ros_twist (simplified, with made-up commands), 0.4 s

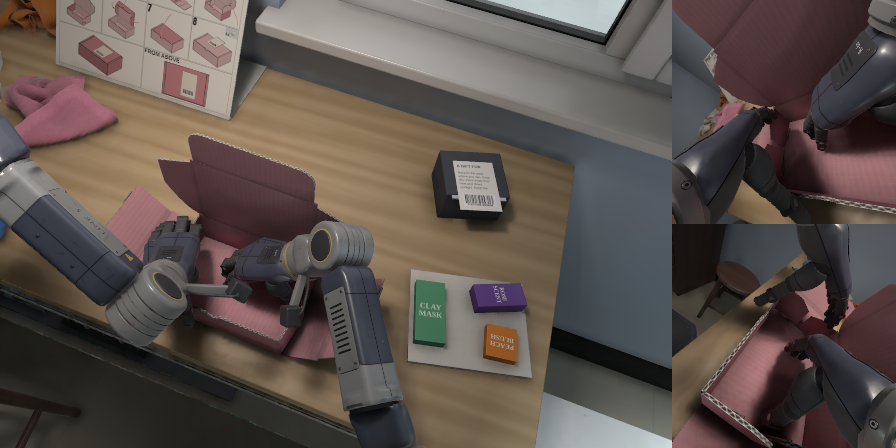R 467 -11 15, 1 3 -100, -4 100 3, 96, tips 15 -10 122, 21 106 124, 3 106 125, -13 107 121, -28 104 102. L 434 89 56, 13 7 -99, -88 -46 -15, 96, tips 14 31 112, 21 -124 113, 3 -124 114, -12 -125 110, -29 -120 89. Base. Camera 122 -223 807, 55 16 -82, 38 -92 8

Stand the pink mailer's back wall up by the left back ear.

right_twist: {linear: {x: 0.000, y: -0.001, z: 0.000}, angular: {x: 0.00, y: 0.00, z: 0.00}}
right_gripper: {position: 0.096}
right_thumb: {thumb_x: 0.000, thumb_y: 0.000, thumb_z: 0.000}
right_index: {index_x: 0.000, index_y: 0.000, index_z: 0.000}
right_middle: {middle_x: 0.000, middle_y: 0.000, middle_z: 0.000}
right_ring: {ring_x: 0.000, ring_y: 0.000, ring_z: 0.000}
right_little: {little_x: 0.000, little_y: 0.000, little_z: 0.000}
left_twist: {linear: {x: 0.005, y: -0.007, z: -0.001}, angular: {x: 0.00, y: 0.01, z: 0.11}}
left_gripper: {position: 0.096}
left_thumb: {thumb_x: 0.003, thumb_y: -0.001, thumb_z: 0.001}
left_index: {index_x: 0.000, index_y: 0.000, index_z: 0.000}
left_middle: {middle_x: 0.001, middle_y: -0.003, middle_z: -0.004}
left_ring: {ring_x: 0.000, ring_y: 0.000, ring_z: 0.000}
left_little: {little_x: 0.000, little_y: 0.000, little_z: 0.000}
cmd_vel: {linear: {x: 0.000, y: 0.000}, angular: {z: 0.000}}
